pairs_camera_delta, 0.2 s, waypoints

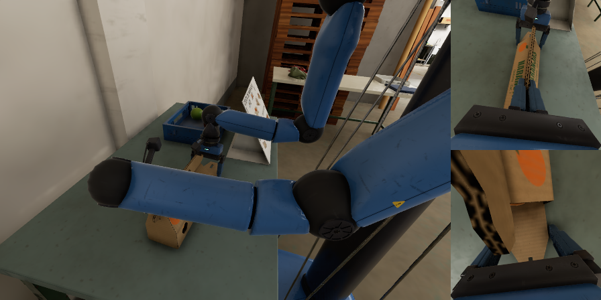R -74 89 786, -13 92 37, -95 -22 21, 94. L -136 103 535, 16 24 96, 95 22 -22, 9. Base. Camera 521, 7 -84 -54

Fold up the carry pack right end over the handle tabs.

R: position x=+1 y=+1 z=+1 grip=-40 | L: position x=+0 y=+0 z=+0 rotation rx=+0.0 ry=+0.1 rz=-0.1 grip=-9 | base forward=+0 left=+0 turn_left=+0.0
